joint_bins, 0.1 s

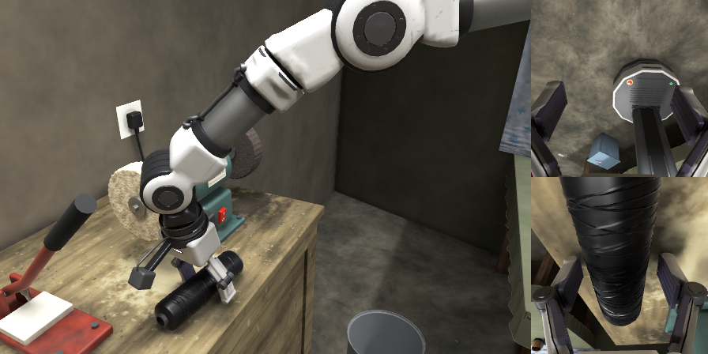R joints 86 16 40 -13 -56 134, 628 -455 18, -21 -16 -97, 62 -78 0, 72. L joints 121 0 69 0 -52 0, 680 247 255, 0 0 -100, 0 -100 0, 96. Torso joints 787. Camera 694 87 459, -27 -87 -42, -95 30 -1

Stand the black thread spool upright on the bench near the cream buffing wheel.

127 128 126 129 127 127 85 128 128 128 128 128 128 255 128
